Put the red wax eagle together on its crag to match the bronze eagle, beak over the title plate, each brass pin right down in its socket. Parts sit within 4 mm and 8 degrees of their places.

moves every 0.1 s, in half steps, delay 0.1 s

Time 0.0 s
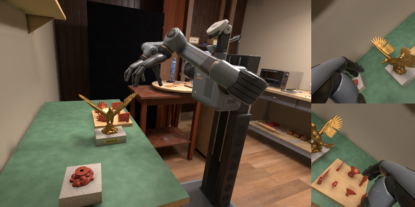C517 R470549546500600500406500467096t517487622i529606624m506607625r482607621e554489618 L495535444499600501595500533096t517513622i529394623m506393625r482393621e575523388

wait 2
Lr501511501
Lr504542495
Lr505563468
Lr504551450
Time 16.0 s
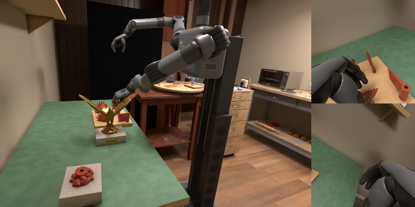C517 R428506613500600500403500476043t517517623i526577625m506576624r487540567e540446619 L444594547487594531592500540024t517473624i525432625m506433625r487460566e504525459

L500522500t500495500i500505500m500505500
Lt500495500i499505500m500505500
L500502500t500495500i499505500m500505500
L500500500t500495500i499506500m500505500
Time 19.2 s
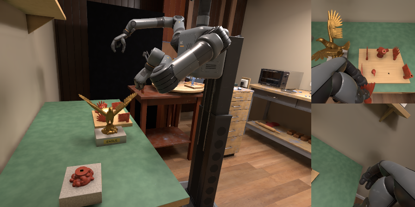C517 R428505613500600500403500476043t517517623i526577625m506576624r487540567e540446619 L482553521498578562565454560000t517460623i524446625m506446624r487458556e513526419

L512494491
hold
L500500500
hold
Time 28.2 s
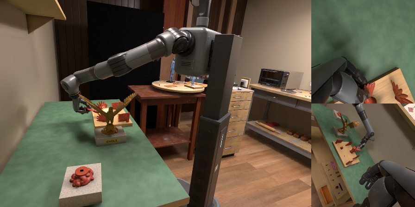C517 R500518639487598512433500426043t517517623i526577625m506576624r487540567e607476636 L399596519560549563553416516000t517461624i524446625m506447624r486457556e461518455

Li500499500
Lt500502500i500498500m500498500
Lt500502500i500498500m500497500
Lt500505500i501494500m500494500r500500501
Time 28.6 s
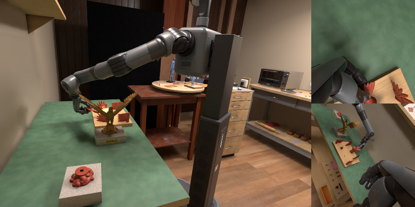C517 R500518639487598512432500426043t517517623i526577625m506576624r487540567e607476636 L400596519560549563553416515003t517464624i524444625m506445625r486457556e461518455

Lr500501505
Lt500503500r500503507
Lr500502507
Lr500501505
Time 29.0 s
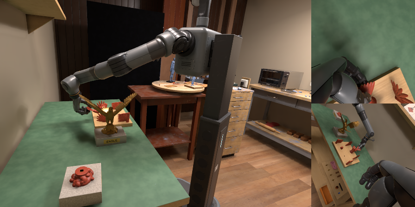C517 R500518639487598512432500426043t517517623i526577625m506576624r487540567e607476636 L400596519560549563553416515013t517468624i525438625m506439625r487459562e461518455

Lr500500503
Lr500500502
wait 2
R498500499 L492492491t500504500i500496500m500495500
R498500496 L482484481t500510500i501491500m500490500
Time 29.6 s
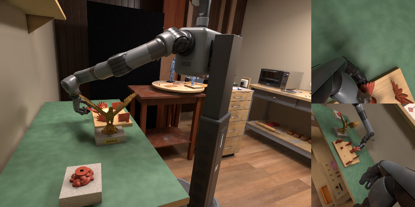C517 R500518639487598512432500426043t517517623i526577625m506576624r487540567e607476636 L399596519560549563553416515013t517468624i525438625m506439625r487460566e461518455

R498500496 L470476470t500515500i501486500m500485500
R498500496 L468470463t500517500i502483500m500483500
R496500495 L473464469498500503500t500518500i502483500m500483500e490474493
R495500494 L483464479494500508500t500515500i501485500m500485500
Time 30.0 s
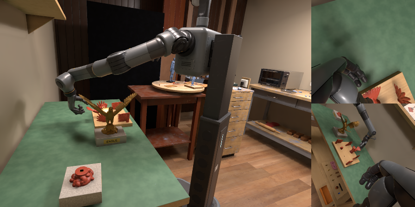C517 R500518638487598512432500426043t517517623i526577625m506576624r487540567e607476636 L394591513560549563553416515042t517482624i526424625m506424625r487460566e460516457

R496498492 L499464494489500514500
R494498491 L518464506485500519500
R494498491 L528460513482502524500
R493500490 L531458519479502527500
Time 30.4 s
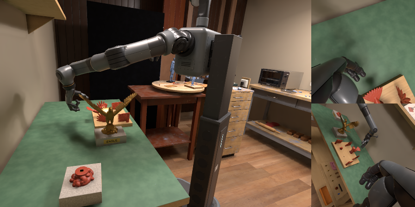C517 R498518637487598512432500426043t517517623i526577625m506576624r487540567e606477636 L393583511554560559561424522071t517497624i528409625m506409625r487460566e461509447

R493500490 L534462521478500529500
R491500488e494494501 L536466522478500529500
R491500488 L536476522478502526500
R490500487 L533484523478502526500
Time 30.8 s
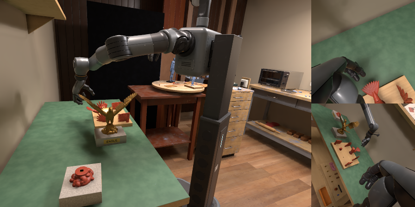C517 R497518634487598512433500426043t517517623i526577625m506576624r487540567e605477637 L400575515539579547576444533072t517497624i528409625m506409625r487460566e464499438

R488500486 L533490523478500529500
R489500484 L534494521478500529500
R491502486 L534496521478502529500
R491500488 L533496523478502529500
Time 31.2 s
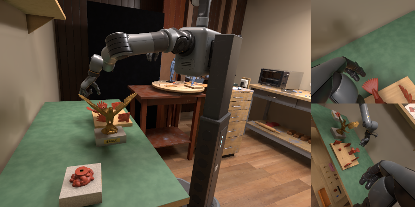C517 R494518631487598512433500426043t517517623i526577625m506576624r487540567e603477637 L407573519520593532586467540072t517497624i528409625m506409625r487460566e464498437

R491500488 L536496522478500529500
R491500488 L534498521478500529500
R493500490 L533500523478502529500
R493500490 L535502524475502529500
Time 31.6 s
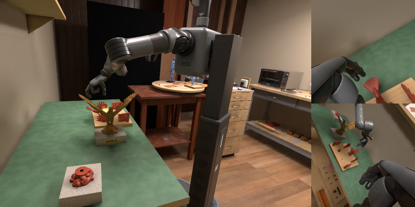C517 R492518628487598512433500426043t517517623i526577625m506576624r487540567e601478638 L414572523499599516590494543072t517497624i528409625m506409625r487460566e463504441

R493500492 L534508521475500529500
R495500494 L534514521478500529500e491538548
R495500494 L534524521477500527500
R495498494 L533528520477500527500
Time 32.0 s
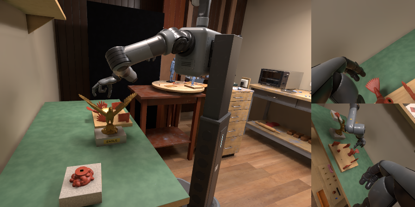C517 R491518626487598512433500426043t517517623i526577625m506576624r487540567e600478638 L421574527476597499588522541072t517497624i528409625m506409625r487460566e461513450

R496498495 L529530517481500525500
R498500496 L525528514484502521500
R498500496 L517522511489502514500
R498500496 L512514507493500510500
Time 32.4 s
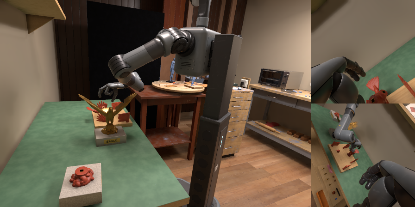C517 R490518625487598512432500426043t517517623i526577625m506576624r487540567e599478638 L426579531458590485582544536072t517497624i528409625m506409625r487460566e461522461

R500500497 L506506502496500505500
L502502501
hold
hold
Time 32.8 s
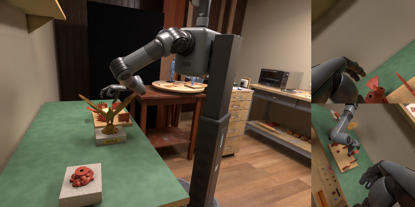C517 R490518625487598512433500426043t517517623i526577625m506576624r487540567e599479638 L428581532454587482580549534072t517497624i528409625m506409625r487460566e462524464

L497510498t500499500m500503500
L492522494t500497500i500502500m500505500
L486534492m500505500
L482542491t500497500i500502500m500505500e502504504
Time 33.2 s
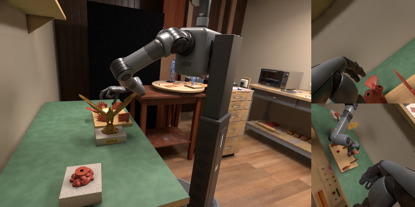C517 R490518625487598512433500426043t517517623i526577625m506576624r487540567e599479638 L427585531454587482580549534068t517496624i527410625m506412625r487460566e463525464

L482544491t500497500i500503500m500505500
L480538493t500497500m500505500
L485530494t500497500i500503500m500505500
L489520494t500497500i500503500m500505500
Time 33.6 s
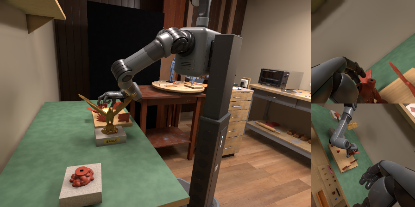C517 R490518625487598512433500426043t517517623i526577625m506576624r487540567e599479638 L422594529454587482580549534060t517492624i527413625m506418625r487460566e463526465

L495510496t500497500m500505500
Lt500497500i500503500m500505500
Lt500497500i500503500m500502500
Lt500496500i500503500m500500499
Lt500496500i500504500
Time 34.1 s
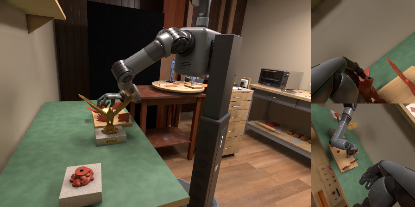C517 R490518625487598512433500426043t517517623i526577625m506576624r487540567e599479638 L421596529454587482580549534051t517488624i527417625m506423625r487460566e464527465

Lt500496500i500504500
Lt500496499i500505499
Lt500496500i499506500m500500501
Lt499496500i499505500
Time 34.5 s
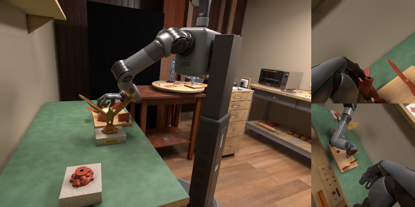C517 R490518625487598512433500426043t517517623i526577625m506576624r487540567e599479638 L421596529454587482580549534044t517483623i526423625m506422624r487460566e464527465

Lt499496500i500505500
Lt500496500i500500499
Li500503499m500503499
Lt501489498i499507499m500507498r500500498
Lt502482496i499512498m500510497r500500497
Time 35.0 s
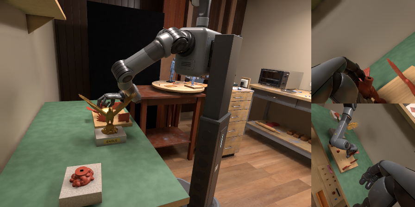C517 R490518625487598512433500426043t517517623i526577625m506576624r487540567e599479638 L421596529454587482580549534040t517480624i526425624m506422625r487460566e464527465

Lt501486497i499509499m500507499
Lm500506499r500500497
Lr500500497
hold
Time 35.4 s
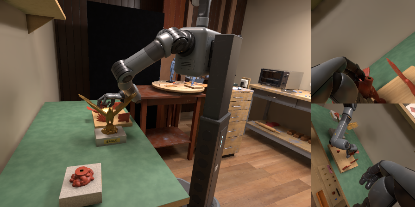C517 R490518625487598512433500426043t517517623i526577625m506576624r487540567e599479638 L421596529454587482580549534037t517479624i526426625m506424625r487460563e464527465

Lr500500497
hold
hold
R500500497 L500488500r500499498
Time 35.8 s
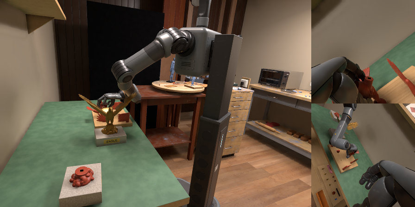C517 R490518625487598512433500426043t517517623i526577625m506576624r487540567e599479638 L421596529454587482580549534037t517479624i526427625m506424625r487460560e464527465

R496500495 L500476500
R495500494 L498466499
R494500491 L498460499r500499499
R493498490 L498448499t502484496m500507498e487474490
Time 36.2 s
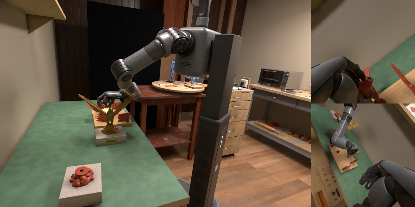C517 R489518624487598512433500426043t517517623i526577625m506576624r487540567e598479638 L421591529454587482580549534038t517479624i526427625m506424625r487459558e463525463

R491498488 L497440500t502482496i499510498m500508498r500499499e484470491
R489500484 L488438513498506499500t502480495m500509497
R487500480 L478442526498514499500i499511498
R486500482 L467448540500522500500
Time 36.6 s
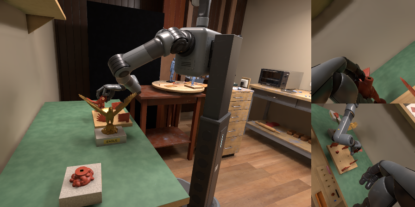C517 R487518621487598512433500426043t517517623i526577625m506576624r487540567e596479638 L420579530454587483581549532037t517479623i526427625m506424624r486457557e460520461

R485500481 L457456550500528500500m500508498
R486500479 L451456558502532501500e482462507
R486500479 L450456560502534501500e482460507
R486500482e484496501 L448454561500536500500e485462506
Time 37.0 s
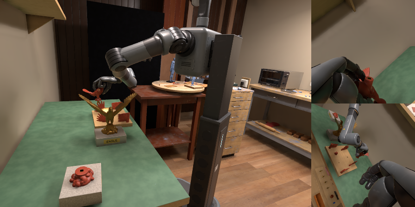C517 R484518617487598512433500426043t517517623i526577625m506576624r487540567e592480639 L411569541452587492586549515037t517479623i526427625m506425624r486457557e457512462

R488500483 L448454561500536500500e488466506
R491500486 L447454560502534501500e490470507
R491500488 L451456558502534501500e491472506
R493498490 L457460550502530501500e492476507
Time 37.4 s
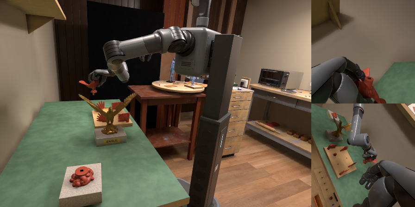C517 R481518613487598512433500426043t517517623i526577625m506576624r487540567e589480639 L399559555451587504587549492037t517479623i526427625m506424624r486457557e454505464

R494498491 L463468542500524500500
R496500495 L474476531500518500500
R498500496 L485484519503512500500
R500500497 L492492507
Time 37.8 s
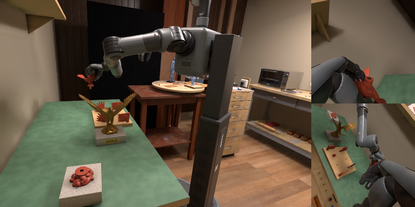C517 R479518611487598512433500426043t517517623i526577625m506576624r487540567e588480639 L391552565452587513584549476037t517479623i526427625m506424624r486457557e452501466

hold
hold
hold
B500500502
B500500507
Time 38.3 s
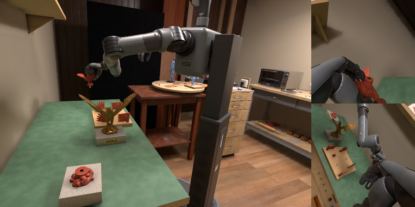C517 R479518611487598512433500426043t517517623i526577625m506576624r487540567e587480639 L390551566453587515583549475037t517479623i526427625m506424624r486457557e452501466

B500500515
B500500525
B500500533
R498500496 L498500496 B500500539
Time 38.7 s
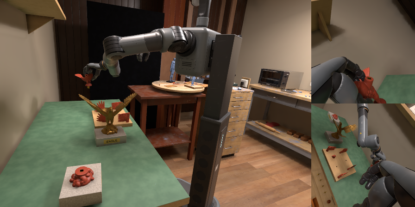C517 R475518608486598511436500424043t517517623i526577625m506576624r487540567e582480639 L388551559452587513584549478037t517479623i526427625m506424624r486457557e454501461

B500500545
R500498497500498500500 L500498497 B500500552
B500500558
B500500563
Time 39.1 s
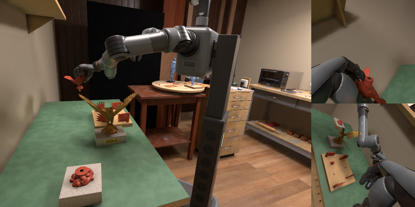C517 R463518593485598509447500415043t517517623i526577625m506576624r487540567e564480639 L383551533451587506586549490037t517479623i526427625m506425624r486457557e462501445

L502498497 B500500568
R500500497 B500500573
B500500576
L501500498 B500500579
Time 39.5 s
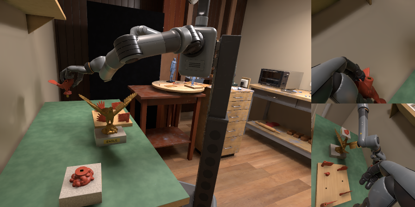C517 R448518568484598506466500406043t517517623i526577625m506576624r487540567e537480635 L382551493451587496587549508037t517479623i526427625m506425624r486457557e478500423

B500500581
B500500582
B500500583
B500500582
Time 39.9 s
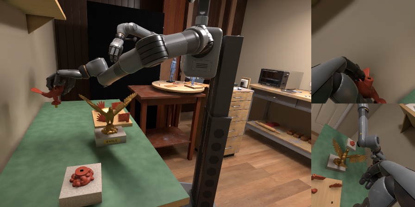C517 R437518536483598502490500401043t517517623i526577625m506576624r487540567e508480622 L392551447453587485582549529037t517479623i526427625m506425624r486457557e502501403

B500500581
B500500579
B500500577
B500500573
